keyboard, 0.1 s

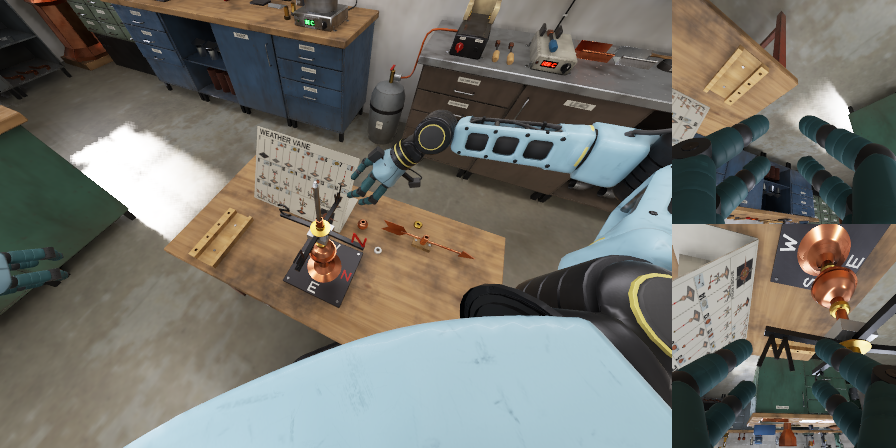R 60 438 391, -57 82 10, -18 0 -98, 46, tips 19 -31 131, 19 31 131, -19 31 131, -19 -31 131. L -525 384 147, -17 87 47, -94 0 -34, 21, tips 19 19 131, 19 -19 131, -19 -19 131, -19 19 131. Base. Camera 781, 0 84 54, 100 0 0

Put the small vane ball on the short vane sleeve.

R> d7 f20 w9 e2 l1 L> x1
